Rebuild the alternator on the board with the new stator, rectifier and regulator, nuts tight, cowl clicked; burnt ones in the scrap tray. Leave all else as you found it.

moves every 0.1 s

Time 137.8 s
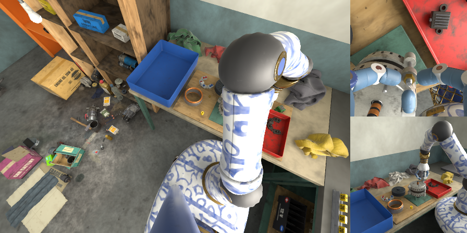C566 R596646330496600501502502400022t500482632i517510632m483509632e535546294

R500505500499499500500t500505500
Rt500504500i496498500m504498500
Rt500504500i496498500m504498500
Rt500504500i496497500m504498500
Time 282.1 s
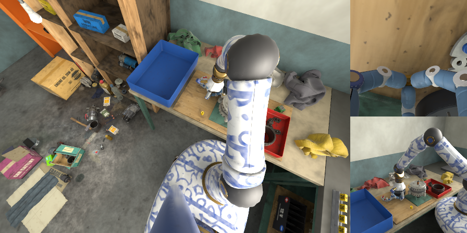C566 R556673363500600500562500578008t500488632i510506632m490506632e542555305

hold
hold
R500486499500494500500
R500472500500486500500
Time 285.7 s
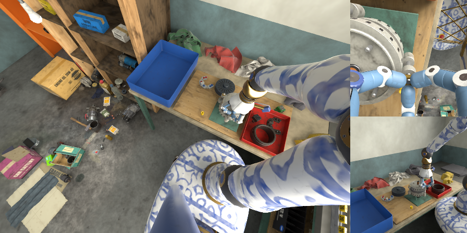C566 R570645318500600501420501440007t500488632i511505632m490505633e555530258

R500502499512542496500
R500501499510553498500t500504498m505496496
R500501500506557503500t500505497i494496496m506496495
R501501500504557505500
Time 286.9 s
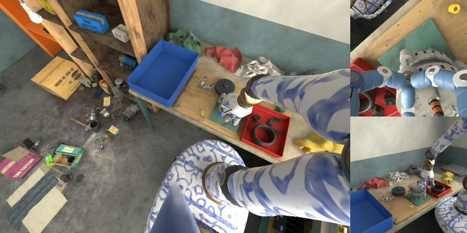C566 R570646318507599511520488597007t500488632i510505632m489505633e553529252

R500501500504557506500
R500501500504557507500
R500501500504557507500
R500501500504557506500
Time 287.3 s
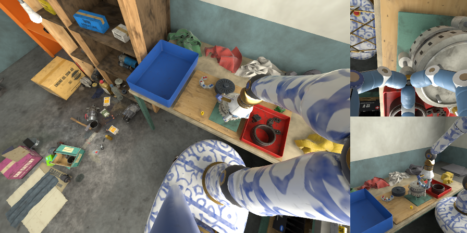C566 R570646318507599511586489550008t500488632i511505632m490505632e553529252

R500501500504557506500
R500501500504557507500
R500501500504557507500
R500501500504557506500
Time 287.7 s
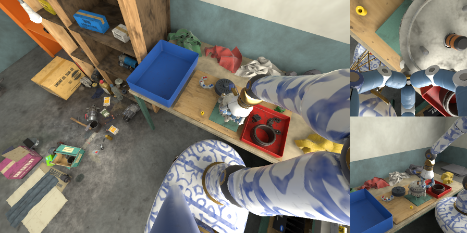C566 R570646318506599511595497470008t500488632i511505632m490505632e553529252

R500502500504556506500
R500502500505557506500
R500501500504557506500t500504498i494497496m505497496
R500501500504557507500t500501499i498499499m502499499
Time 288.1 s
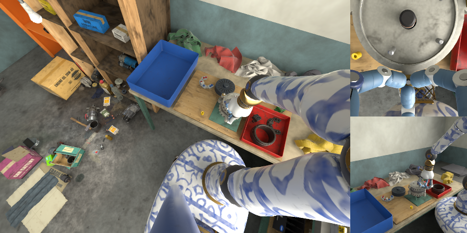C566 R570646318507599512543508410008t500488632i511505632m490505632e553529252

R500501500504553506500t500499500i500501500m500501500
R500501500503534504500i501501500m499501500
Rt500498500i502502500m498501500
R500501500500502500500t500497500i503502500m497501500
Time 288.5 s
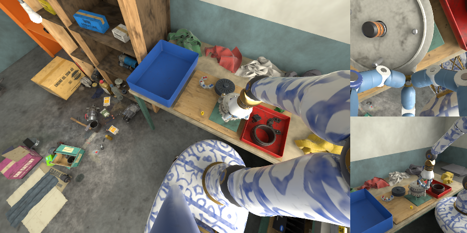C566 R570646318507599512503512401011t500486632i512506632m488506632e553529251

Rt500494500i505503500m494503500
hold
Ri503502501m497503501
R501499501499493499500t500496501i501502501
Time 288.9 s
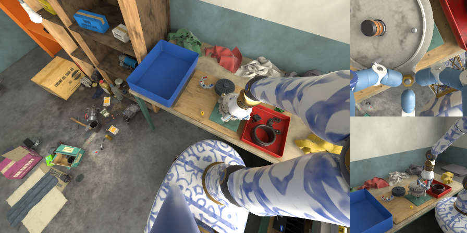C566 R570646318507599512505512401021t500482632i517509632m484509632e553529252

R501497501498471497500
R501496501496450495500
R500499500496441493500
R500502500496440493500t500501500
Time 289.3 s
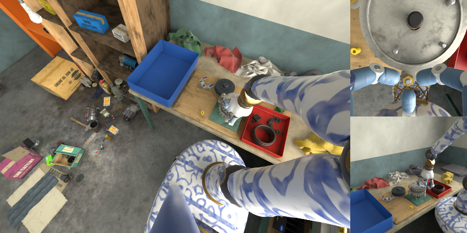C566 R570645318507599512569504427023t500479633i516510633m484510633e552529251

R500501500496440493500
R501499500496439493500
R500497500496439493500
R500497500496439493500
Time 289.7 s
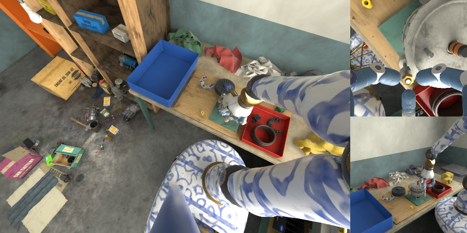C566 R570645318507599512599492507022t500480633i516510633m484510633e553529251

R500498500496439493500
R500500500496440492500
R500503500496440492500
R500504500495439493500
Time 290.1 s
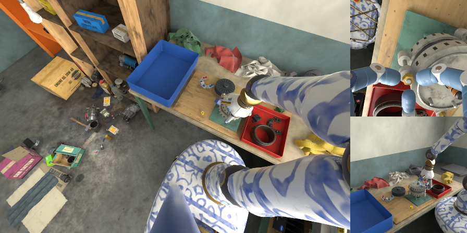C566 R570645318507599512556486582022t500480633i516510633m484510633e553529251

R500503500495439493500
R500500500496440493500
R500497499496440493500
R501495500496439493500
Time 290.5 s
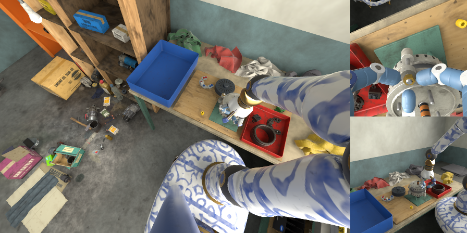C566 R570645318507599512471490595022t500480633i516510633m484510633e553529251

R500497500496439493500
R500499500496439492500t500504500i497498500m503498500
R500500500496439492500t500505500i496497500m504497500
R500501500496440493500t500505500i496497500m504497500
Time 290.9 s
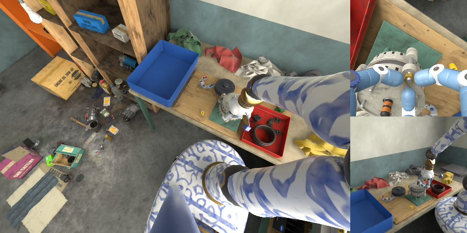C566 R570645318507599512407502537015t500484633i514508633m486508633e553529250

R500503500496440493500t500504500i495497500m505497500
R500504500496439492500t500504500i495497500m505498500
R500503500496439492500t500504500i495497500m505498500
R501501500497454494500t500502500i500500499m501500499
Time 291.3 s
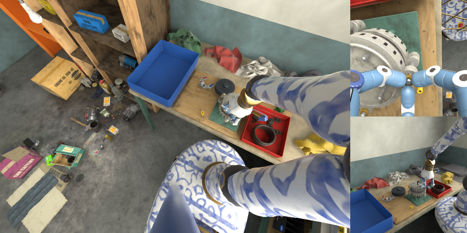C566 R570645318507599513413512453009t500488633i511507634m489505634e553529251

R501502500500498500500t500503497i495497496m506498496
R501502500502538505500t500507494i490493491m511495491
R500501499504556507500t500510492i485491488m516492488
R500501500504560507500
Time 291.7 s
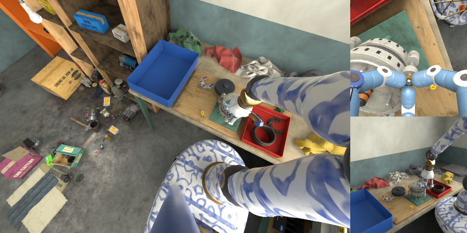C566 R570646318507599513400507501009t500488632i511507633m489506633e553529251

R500501500504561507500
R500501500504560507500
R500501500505560507500
R500501500505560508500
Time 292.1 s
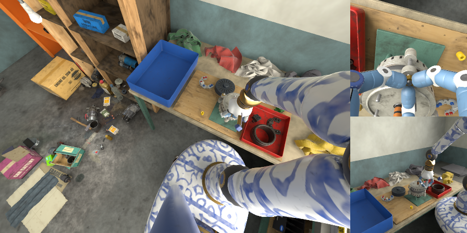C566 R570646318508599513436495577009t500488632i511507633m489506633e553529251

R500501500505560508500
R500501501504560508500
R500501501504560508500
R501501501505560508500
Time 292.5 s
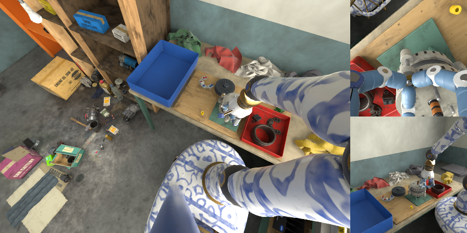C566 R570646318507599513518486597009t500489631i511507633m489507633e553529251

R501501501505560507500
R501501501505560508500
R501501501505560508500t500509494i483491486
R501501501505560508500
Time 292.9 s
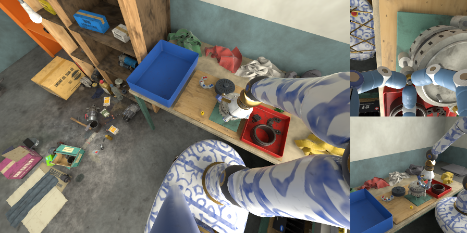C566 R570646318507599513587487548009t500488632i512506634m490507633e553529251

R501501501505560508500
R501501501505560508500
R501501501505560508500i482493486m513490489
R501501501505560508500
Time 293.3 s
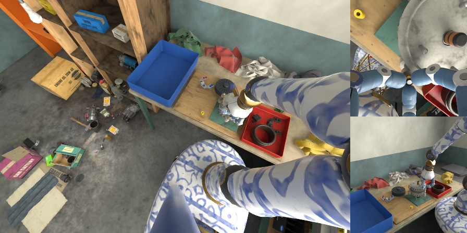C566 R570646318507599514594498465009t500487632i512505634m490506632e553529251

R501502501505560508500
R501502501505560508500t500507496i488496492m509494494
R501502501505560508500t500502499i497499499m503499499
R501502501504553507500t500500499i501500500m501501500
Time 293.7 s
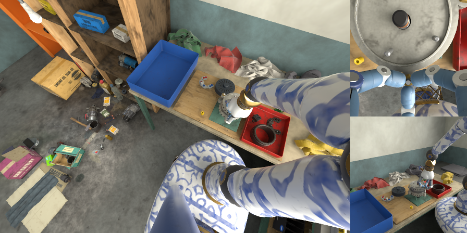C566 R570646318508599514535511407009t500487633i511505633m489505632e552529251

R501502501502531504500t500499499i503501500m500502500
R501501501501511502500t500498500m499502500
Rt500497500i504502501m498502500
R500500500500501500500t500494500i505503500m494503500
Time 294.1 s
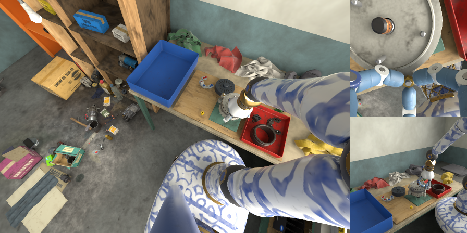C566 R570646318507599514518513402015t500484633i515507634m488508632e552529251

Ri503503500m494503500
R500500500t500497500m496502500
R500500500499493499500i500502499
R500500500498471496500
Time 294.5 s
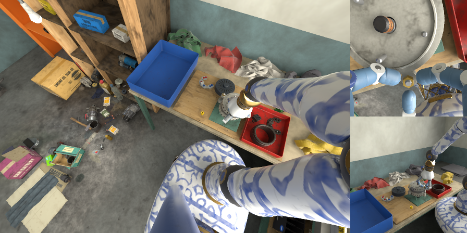C566 R570646318508599514526511404023t500480632i517509633m483510632e552529251

R500500500497451493500m500499500
R500500500496442492500
R500499500495441492500
R500497500495441492500
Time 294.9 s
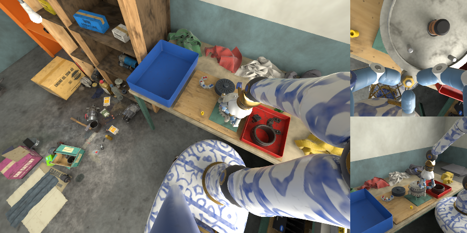C566 R570646318508599514589499455023t500480632i517510632m483509632e552529251

R500495500495440492500
R500496500496440492500
R501499500496441492500
R501500500495441492500
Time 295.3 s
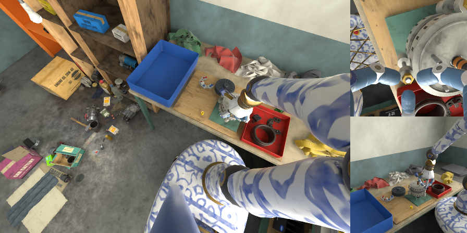C566 R570645318507599514591487539023t500480632i517510632m483509632e552529250

R500501500495440491500
R500503500495440492500
R500504500495441492500
R500503501496441492500
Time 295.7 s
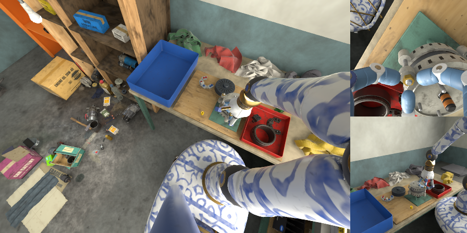C566 R570646318508599514527485595023t500480632i517510632m483509632e553529251

R500500500496441492500
R500497499495440492500
R500495500495440491500t500504500i497498500m503499500
R500496500495441491500t500505500i496498500m504498500
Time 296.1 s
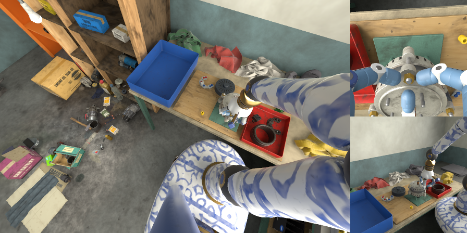C566 R570645318508599514443493582020t500482632i516509632m484509632e553529250

R500499500495441492500t500505500i496498500m504498500
R500500500495440492500t500504500i496498500m504498500
R500501500495440492500t500504500i496497500m504498500
R500503500496441492500t500504500i496497500m504498500
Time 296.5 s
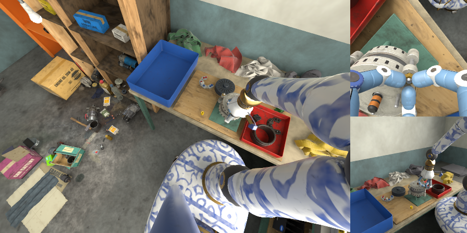C566 R570645318508599514401506509009t500488632i511506633m489506632e553529250

R500504500497455494500t500504500i496497500m504498500
R501503500500498499500t500504500i500500499m504498500
R501503500503539505500t500504501i500500499m500501500
R501503500504557508500t500501499i495497497m504498498
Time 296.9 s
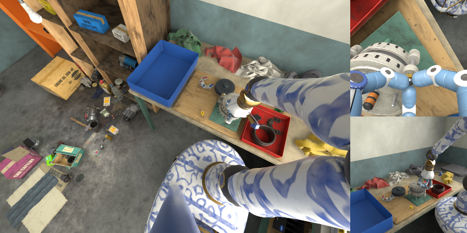C566 R570646318508599514402505519006t500492632i512507633m490507633e553529250

R500503499505561509500t500501499i492496496m504496497
R499503500505561509500
R500503500505561509500m503498498
R500503500505561509500i493495495m504498497
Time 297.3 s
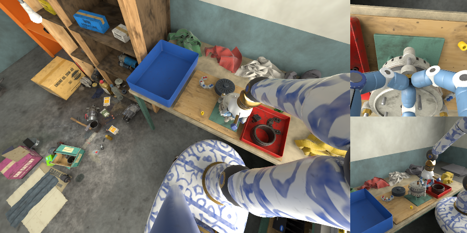C566 R570646318508599515451491587004t500491631i511506633m492505631e553529250

R500502500505561508500t500502499i492495494
R500502500505561508500t500503499i491495493m505496496
R500502500505561509500
R500502500506561509500t500504499i490494492m506495495
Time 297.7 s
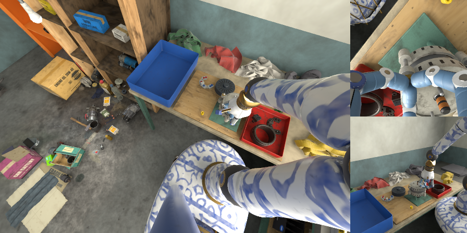C566 R570646318508599515536483592004t500491630i510506633m493506631e552529250

R501502500506561509500
R501502500506561509500t500505498i488494491m507494494
R500502500506561509500
R500502501506561509500i486493489m507492493
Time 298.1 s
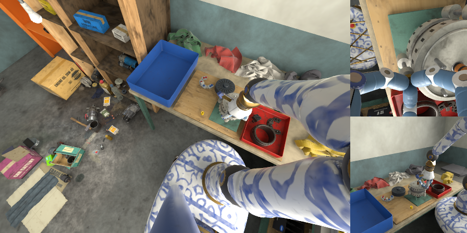C566 R570646318509598516595487530004t500491630i511506634m493506631e552529250

R501502501506561510500t500506497i486493488m508492493
R501502500506561510500t500507497i485492488m508491493
R501503500506561509500
R500503501506561509500t500508496i485491486m509491492
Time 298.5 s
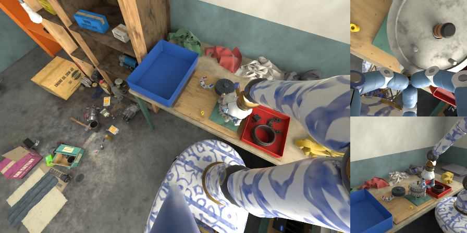C566 R570646318509598516584501446004t500491631i510506633m493506630e552529250

R501503501506561510500t500506497i489494491m506494495
R501503500506561510500t500501499i497498498m502499499
R501503500505554509500t500499500i501500500m499500500
R501503501503532505500i502501500m498500500
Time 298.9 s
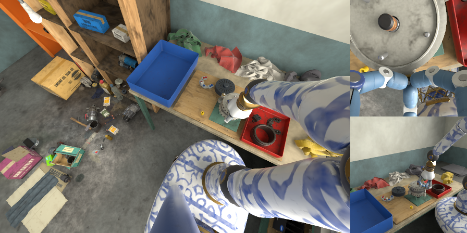C566 R570646318509598517521515403005t500490631i510505633m493507630e551529250

R500502501t500498500i502502501m498501501
Rt500497500i503502501m497501501
R500501500500501500500t500491501i506504500m492503502
Rt500490501m489504503
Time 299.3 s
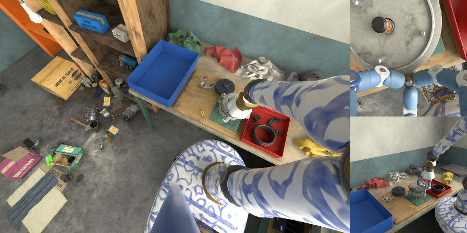C566 R570646318509598517517515403014t500484631i515509633m490507629e551529250

Rt500494501m488504504
Rt500499501m492503503
R501500500499490498500m499500501
R501500500497467495500i500500499
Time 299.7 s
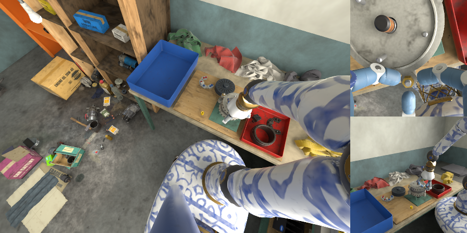C566 R570647318510598517529513405024t500481632i517510633m482510633e552529250

R500501500495448492500
R500500500495440490500
R500499500495439490500
R500496500494440490500
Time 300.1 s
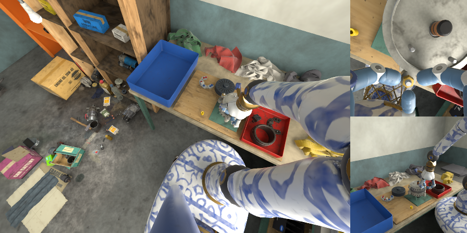C566 R570646318509598517592499460023t500481632i517510632m483510632e552529250

R500496500494440490500
R500497500494440490500
R500499500495440490500
R500500500495440490500
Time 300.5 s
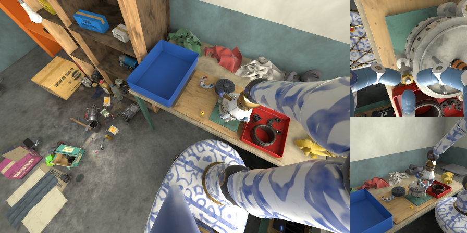C566 R570645318509598517588484545023t500481632i517510632m483510632e552529249

R500501500494439490500
R501504500494440490500
R500504500494440490500
R500502500494440490500
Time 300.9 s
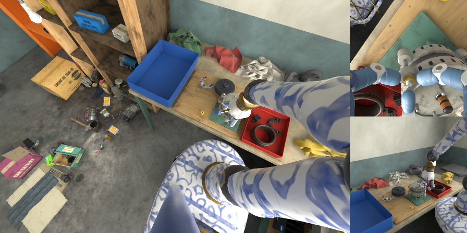C566 R570647318509598517518482597023t500481632i517510632m483510632e552529250

R500499500494439490500
R500497500495440490500
R500496500495440490500
R500497500494440490500
